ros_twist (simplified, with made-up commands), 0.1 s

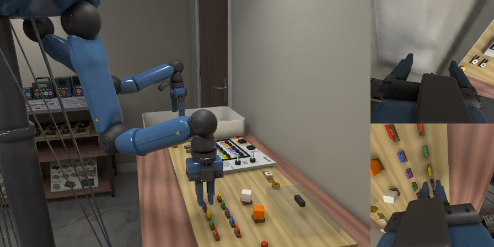R 222 -574 53, 0 0 -100, -86 52 0, 19. L 616 20 134, 0 0 -100, -34 -94 0, 94. Base. Camera -293 -1116 497, 62 74 -28, 76 -65 -4

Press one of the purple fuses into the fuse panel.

right_twist: {linear: {x: 0.009, y: 0.004, z: -0.020}, angular: {x: 0.00, y: 0.00, z: 0.00}}
right_gripper: {position: 0.019}
left_twist: {linear: {x: 0.000, y: 0.000, z: 0.000}, angular: {x: 0.00, y: 0.00, z: 0.00}}
left_gripper: {position: 0.094}
cmd_vel: {linear: {x: 0.000, y: 0.000}, angular: {z: 0.00}}
